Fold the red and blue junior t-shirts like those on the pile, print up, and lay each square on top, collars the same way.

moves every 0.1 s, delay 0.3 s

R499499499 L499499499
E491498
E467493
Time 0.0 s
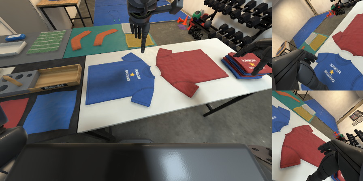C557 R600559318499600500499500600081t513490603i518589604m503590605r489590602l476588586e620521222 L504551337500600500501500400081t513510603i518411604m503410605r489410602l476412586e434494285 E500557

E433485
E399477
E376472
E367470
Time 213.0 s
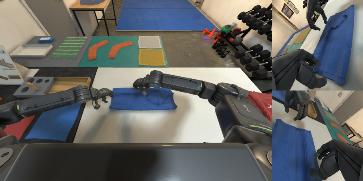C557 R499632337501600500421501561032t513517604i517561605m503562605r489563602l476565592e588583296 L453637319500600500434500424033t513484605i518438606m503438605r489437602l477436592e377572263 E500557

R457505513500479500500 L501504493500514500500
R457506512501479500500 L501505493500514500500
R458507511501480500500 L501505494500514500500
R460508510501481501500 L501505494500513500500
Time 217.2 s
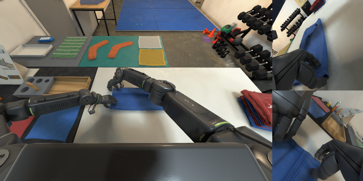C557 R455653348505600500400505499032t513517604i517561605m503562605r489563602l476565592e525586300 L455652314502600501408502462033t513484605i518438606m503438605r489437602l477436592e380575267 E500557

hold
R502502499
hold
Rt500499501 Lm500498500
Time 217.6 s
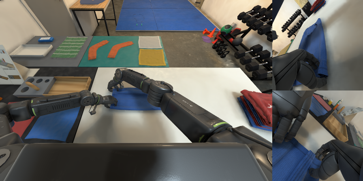C557 R455654348507600500400507499032t512517604i517562605m503562605r489563602l476565592e524586300 L456654315503600502408504462032t513484605i518439605m503439605r489437602l477436592e381576268 E500557

Li499498500
hold
Lm500498501
Rt501499500 Li500498500
hold
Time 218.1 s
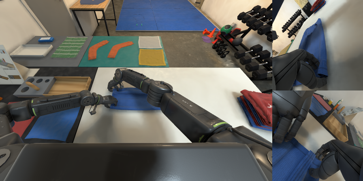C557 R455654348507600500400507499032t512517605i517561605m503562605r489563602l476565592e523586300 L456654315504600502408504462032t513483605i517439605m503438605r489437602l477436592e381576268 E500557

Ri501501501
hold
Rt500502500i500500501r500496500l500496500 L501502500t500498499i500499500m500499500r500505500l500504500
R503502499t500507499i500497499m500499500r500494500l500494500 Lt500493499i500502500m500501500r500506500l500506500
Rt501512498i500495499m500497500 L502502500t499500500i500500501m500500501r500503500l500503500
R504502499t501513497i500493498l501496500 Lt500497500i500501500r500502500l500502500
Rm500497499r500498500 L502502500t500493499i500503500m500502500r500502500l500502500
R503501499t500507498i500496499m500497499r500497500l500497500 L502502500500500500500t501488498i500505499m500502500
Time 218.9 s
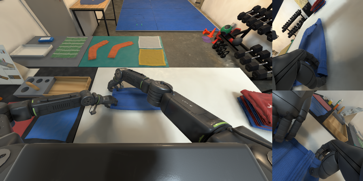C557 R455654348507600500400507499026t513521604i518559605m503561605r489558602l476559592e524586300 L456654315504600502408504462027t513480604i517440605m503440605r489442602l477441592e381576268 E500557

R504501499m500497500 Lm500502500r500502500l500502500
L502502500t501493498i500505499m500503500r500503500l500503500
R503500498500500499500t500503500i500498500r500499500 Lt500495499i500504500r500503500l500503500
R503500498t500503500m500499500r500499500l500499500 L502501500i500504500m500502500r500503500
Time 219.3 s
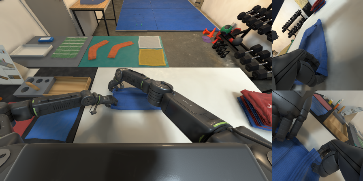C557 R456654348507600500400507499013t513530602i518554604m504557604r489555602l477556592e524586300 L456654315504600502408504462016t513471603i517443604m503443604r489444602l477442592e381576268 E500557

Ri500497500m500498500r500498500l500498500 L502501499i500503500m500502500l500502500
R504500499t500503500 L502501499t500498499i500503499m500502500r500502500l500503500
Ri499497500m500498500r500498500l501498500 L502501499t500498499i500503499m500502500r500503500
R504501499t500504500i499496500m500498500r500498500l501498500 L502501499500500500500t500498500i500503500
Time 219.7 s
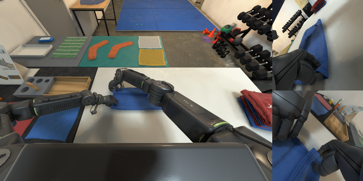C557 R457654348508600500400508499010t513532602i518553604m504556604r489553602l476555592e525586300 L457654316504600502408505462008t513467602i517447604m503446604r489447602l477445592e381576268 E500557

Rt500504499m500498500r500498500 L502501500
R504501499i500495499m500497500r500497500l500498500 L502501500t500498500m500501501l500501500
R504501499t501505499l500497500 L502501500i500502500r500501500l500502500
R505501499i500495499 L502501500t501497499i500503499m500502500r500502500
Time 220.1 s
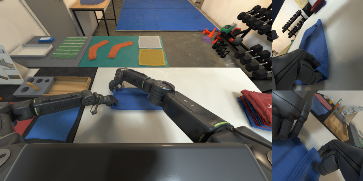C557 R457654348508600500400508499008t513533603i517552605m504554605r489551603l477553592e526586300 L457654316504600502408505462004t513466602i517449604m503448604r489450602l477448592e382576268 E500557

Rt501505498m500497499r500498499 L503501500l500502500
R504501499t501506498i500494498 L503501500500500500500t501496499r500502500
R504501499r500498500l500499500 Li500502500
R504501499500500499500 L502501499
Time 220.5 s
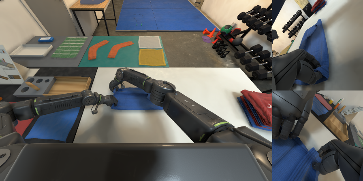C557 R458654348508600500400508499006t513534603i517552605m503553605r489549603l477550592e527586301 L458654316504600502408505462002t513465602i518451604m504450604r489452602l477450592e382577269 E500557

R504501499 L502501499l500501500
R504501499i500494499 L503501499m500501501
Li500502500
Li500503499r500501500
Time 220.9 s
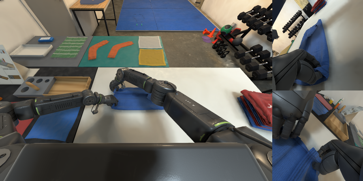C557 R458654348509600500400509499006t513534603i518552605m503552605r489548603l477549592e528586301 L459654316505600502408505462001t513465602i518451604m504451603r489453602l477451592e382577269 E500557

Rm500497499 Lt500495498l500501500
Rr500499499 Lm500501500r500501500
R504500499 L502500499
R506498499500500501500r500499500e508498503 L505498499
R509494499500500502500r500499500l500499500 L508494499500500502500t501495499
R512490499500500503500 L511491499
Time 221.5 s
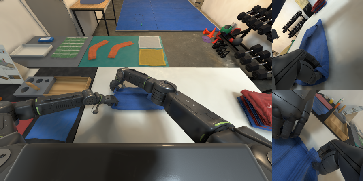C557 R459654348509600500400509499006t513533603i518551605m503551604r489548602l477549592e528586301 L459654316505600502408505462001t513465602i518452604m504452604r489454602l476452592e382577269 E500557

R514487498500500504500t500507498i499494498 L513487499499500503500
R516484498500500505500 L515485498499500503500t501495498i499504499r500501500l500501500
R517483499500500505500 L516483498499500504500
R517482499500500505500t501508497r500499500 L517482498500500504500t501495498
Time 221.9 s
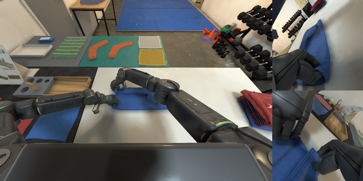C557 R461652348507600500400507499005t513533603i518551605m503551604r489547602l477548592e535586303 L461653316503600502408504462000t513465602i518451604m503452604r489454602l476452592e383577270 E500557

R517483500500500505500 L517482499500500504500
R517483499500500505500 L517483499500500504500
R517483499499500505500 L516484499499500504500
R516484499499500505500 L515485498
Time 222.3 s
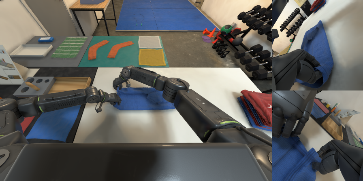C557 R466647348501600500400501499005t513533603i517551605m503551604r489547602l477548592e546586305 L466647316499600501408500462000t513464602i517451604m503452604r489455602l476453592e385577273 E500557

R514486499499500504500 L513486498500500503500
R511489499500500503500 L511489498500500502500
R508492499500500502500 L508492499500500502500
L505495499
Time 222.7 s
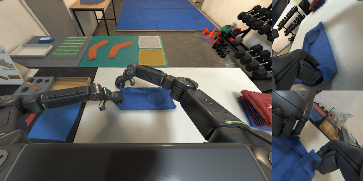C557 R471642348496600500400496499005t513533603i517551605m503551604r489547603l477548592e553586305 L470642316495600500408496462000t513464602i517451604m503452604r489455602l476453592e387577276 E500557

hold
R501499499
hold
hold
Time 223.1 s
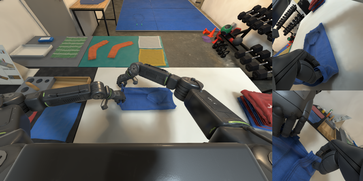C557 R473640348493600500400493500005t513533603i517551605m503551604r489547603l477548592e556586305 L473640315493600500408494462000t513464602i517451604m503452604r489455602l476453592e388577278 E500557

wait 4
R503496499500500501500 L504497499
R507493499500500502500 L507494499500500501500
R511489499500500503500 L511489499500500502500
R514487500500500504500 L513487498500500503500
R516484500500500505500 L515484498500499503500
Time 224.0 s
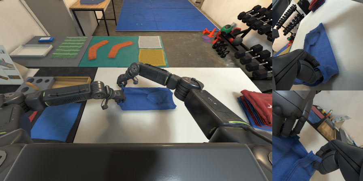C557 R474639348493600500400493499005t513533603i517551605m503551604r489547603l477548592e557586305 L473639315493600500408493462000t513464602i517451604m503452604r489455602l476453592e388578279 E500557

R517483500500500505500 L517483498500499504500
R518481499500500506500e522495498 L519481499501499504500
R520480499500500506500e523495497 L520479498501499504500
R522478500500500506500 L521478498500499504500
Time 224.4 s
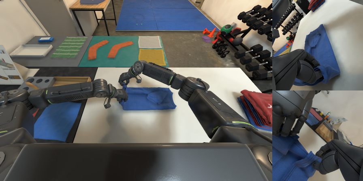C557 R478634349488599500401488499005t513533603i517551605m503551604r489547603l477548592e563586304 L478634315490599500408490461000t513464602i517451604m503452604r489455602l476453592e391577282 E500557

R522478500500500506500 L521478498500499504500
R522477500500500506500 L522478498500499505500
R522478499500500507500 L522477498500500505500
R522478499500500506500 L522477498500500504500e524489523
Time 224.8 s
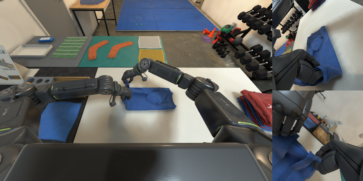C557 R484628349481598500402481499005t513533603i517551605m503551604r489547603l477548592e571584303 L484628315485599500409486460000t513464602i517451604m503452604r489455602l476453592e397577289 E500557

R521479499500500506500 L521478498500500504500e523482523
R520479500500500506500 L519479498500499504500e523475523
R518480500500500506500 L518480499500499504500e521473521
R517482500500500505500 L516482499500499503500e521472518
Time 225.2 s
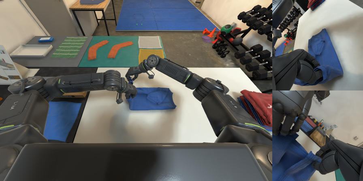C557 R491620349474597500403474500005t513533603i517551605m503551604r489547603l477548592e578584301 L491620315480598500410482460000t513464602i517451604m503452604r489455602l476453592e404573296 E500557

R515484499500500504500 L515484499500499503500e519471516
R513487499499499504500 L513486498e518472513
R510490499 L510489498500500502500e515477510
R506493499500500502500 L506493498e510486506
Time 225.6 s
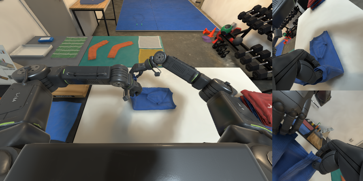C557 R496614349468595500405468500005t513533603i517551605m503551604r489547603l477548592e583583298 L496615315476597500412478459000t513464602i517451604m503452604r489455602l476453592e411564302 E500557

R503496499500500501500 Le504496502
hold
hold
hold
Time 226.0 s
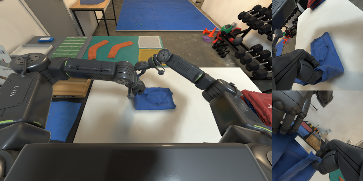C557 R499612349466594500406466499005t513534603i517551605m503551604r489547603l477548592e585583298 L499611314474597499412476459000t513464602i517451604m503452604r489455602l476453592e414558305 E500557

hold
hold
R499499499
R498499499 L499500499
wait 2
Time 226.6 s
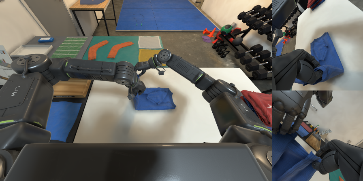C557 R499612349466594499406466499005t513534603i517551605m503551604r489547603l477548592e585583297 L499612314474597499412476459000t513464602i517451604m503452604r489455602l476453592e414559305 E500557

L499499499
hold
hold
hold
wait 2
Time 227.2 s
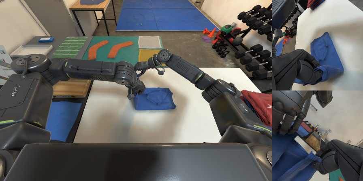C557 R499612349466594499406466499005t513534603i517551605m503551604r489547603l477548592e585583298 L498612314474597499412476459000t513464602i517451604m503452604r489455602l476453592e414559305 E500557

B500499500
B500491500
B500477499
B500462498
B500452498
B500447498
B500449498
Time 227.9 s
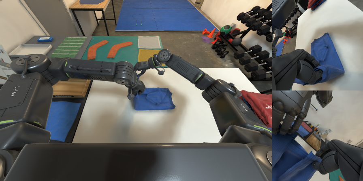C557 R500612349466594499406466499005t513534603i517551605m503551604r489547603l477548592e591583297 L499612315475597499412477459000t513464602i517451604m503452604r489455602l476453592e420559305 E500557

B500459498
B500473499
hold
hold
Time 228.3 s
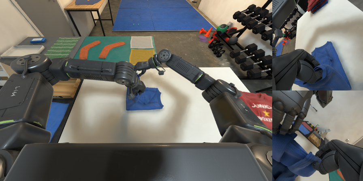C557 R498612349465594499406465499005t513534603i517551605m503551604r489547603l477548592e585583298 L498612314474597499412476459000t513464602i517451604m503452604r489455602l476453592e414559305 E500557

hold
hold
hold
hold
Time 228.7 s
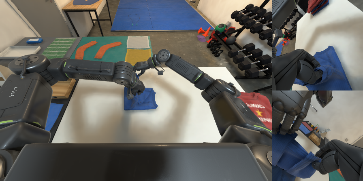C557 R498612349466594499406466499005t513534603i517551605m503551604r489547603l477548592e584583298 L498612315474597499412476459000t513464602i517451604m503452604r489455602l476453592e413559304 E500557

hold
hold
hold
hold
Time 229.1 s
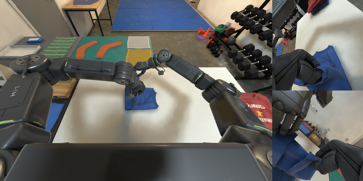C557 R499612349466594499406466499005t513534603i517551605m503551604r489547603l477548592e585583298 L498612314474597499412476459000t513464602i517451604m503452604r489455602l476453592e414559305 E500557

hold
hold
hold
hold
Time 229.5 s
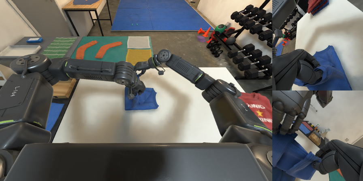C557 R499612349466594499406466499005t513534603i517551605m503551604r489547603l477548592e585583298 L498612314474597499412476459000t513464602i517451604m503452604r489455602l476453592e414559305 E500557

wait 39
R503501499500500501500 L502501499
R506503499500500502500 L505503499500500501500e508494504
R509505498500500503500 L509505498e513491506
R511507498500500503500 L511507498500500502500e516492507
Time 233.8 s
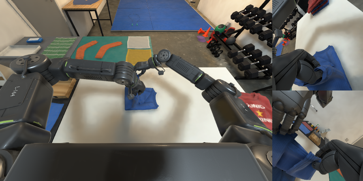C557 R499612349466594499406466499005t513534603i517551605m503551604r489547603l477548592e585583298 L499612315474597499412476459000t513464602i517451604m503452604r489455602l476453592e414559305 E500557

R513508498500500504500 L513508498e517498506
R514510498500500505500 L514509499500500502500e517503506
R515511499500500505500 L514511499500500502500e519505506
R516513499500500505500 L515512498500500503500
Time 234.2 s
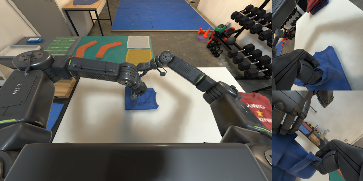C557 R502615349462593499407462499005t513534603i517551605m503551604r489547603l477548592e587585295 L502615314473596499412475459000t513464602i517451604m503452604r489455602l476453592e418557307 E500557

R517514499500500505500 L516513499501500503500
R518514498500499505500 L517514499501500503500
R518515498500500506500 L517516498500501503500
R518516498500500506500 L516517498500501503500
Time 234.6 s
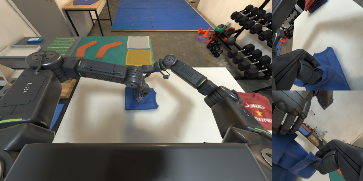C557 R507619349457590499410457499005t513534603i517551605m503551604r489547603l477548592e589588292 L507618314470595499413472459000t513464602i517451604m503452604r489455602l476453592e425559309 E500557

R517517498500500505500 L516517498
R516518498500500505500 L516518499500500502500
R515519498500500505500 L515519499500500503500
R515520499500500505500 L515519499500500503500
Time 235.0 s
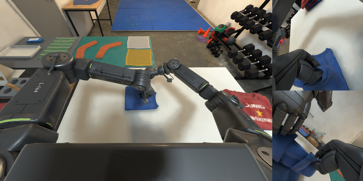C557 R513624349451587499413451499005t513534603i517551605m503551604r489547603l477548592e591592288 L512624314466594499414469460000t513464602i517451604m503452604r489455602l476453592e433562310 E500557

R515520499500500504500 L514519499501501503500
R515520499500500504500 L514519499500501503500
R514519498501500504500 L512520499
R513520498500500504500 L512519499500500502500
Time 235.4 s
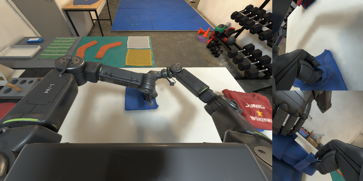C557 R518630349446584499416446499005t513534603i517551605m503551604r489547603l477548592e590596285 L517630314463593499415466460000t513464602i517451604m503452604r489455602l476453592e440565311 E500557

R511519498500500503500 L511519499500500502500
R510519498500500503500 L510518499501500502500
R509517498 L509517499500501502500e517507498
R509516499500500502500 L508516499500501502500
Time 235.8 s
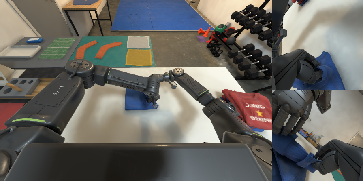C557 R523637349442581499419442499005t513534603i517551605m503551604r489547603l477548592e589599284 L521637314460592499416463460000t513464602i517451604m503452604r489455602l476453592e446569310 E500557

R507514499500500502500e493502504 L507515499500501502500
R506514499 L506514499
R505512499 L504512499500500501500
R504509499500500501500 L503509499500500501500
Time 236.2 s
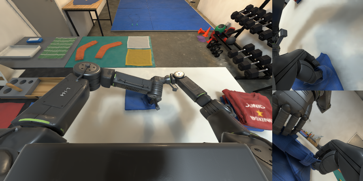C557 R526642349440580499420440499005t513534603i517551605m503551604r489547603l477548592e587600284 L524642315458591499417461461000t513464602i517451604m503452604r489455602l476453592e451571309 E500557

R502505499 L502506499
hold
hold
hold
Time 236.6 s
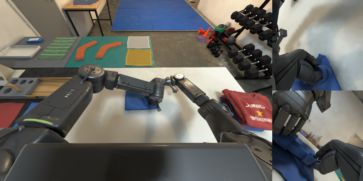C557 R527646349438579499421438499005t513534603i517551605m503551604r489547603l477548592e585601284 L526646315456590499417459461000t513464602i517451604m503452604r489455602l476453592e454574309 E500557

R499499498
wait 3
R500499499501500499500 L499499499501500499500
R500500499501500498500 L500500499
R500500499500500497500t500504499i500495499m500498500r500500499l500501500 L500500498500500498500t500498500i500503500r500499500l500499500
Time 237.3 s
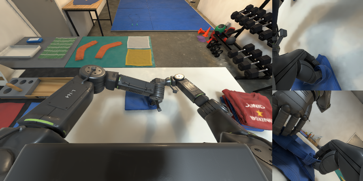C557 R527647349438579499421438499005t513534603i517551605m503551604r489547603l477548592e585601284 L526647315456590499417459461000t513464602i517451604m503452604r489455602l476453592e454574308 E500557

R499500499500500496500t500497501i500499500m500501501r500504500l500505500 L501501498500500497500t500505501i501499500m500497500r500494500l500495500
R500500499500500496500t499493501i500502500m500502501r500506500 Lt500509502i501496501m500495501r500492500l501494500
R500500499500500496500t499492501i500503500r500506500l500506500 L501501499500500497500m500496501r500494500l501494500
R500500499500500496500t499491501i500505500m500504500r500506500l500506500 L501501499t500509501i500494501m500495501r500494500l500493500
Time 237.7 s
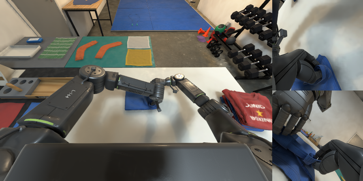C557 R528647349440580499420440499006t513533603i517550605m503551605r489548602l477549592e585601284 L526647314458591500416461461001t513466603i517452605m503452604r489454602l476452592e454574308 E500557

R499500499500500496500t500496500i500502500m500502500r500503500l500504500 L501501499500500497500t500504500i500497500m500498500r500497500l500496500
R499500499500500496500t500496500i500504500m500504500r500505500l500505500 L501501499t500506500i500495500m500495500r500495500l500494500
R500500499500500496500m500503500 L501501499500500497500
R500500499500500496500 L501501499500500497500
